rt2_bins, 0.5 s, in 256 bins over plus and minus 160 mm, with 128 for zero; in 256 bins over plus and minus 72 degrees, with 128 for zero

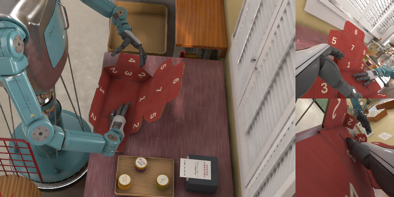R 396 -141 725, 18 33 -93, 6 94 35, 30, tips 55 104 74, 27 144 96, 5 153 102. L 386 108 884, -18 -95 -26, -98 16 10, 96, tips 15 21 118, 21 -107 123, 5 -107 125. Base. Camera 513 -1057 2224, -1 59 -81, 99 11 6

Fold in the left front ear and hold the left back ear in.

0 128 128 128 128 128 128 184 128 128 128 128 128 129 127 128 129 140 102 109 128 129 134 0 128 121 131 128 128 127 128 127 127 128 128 128
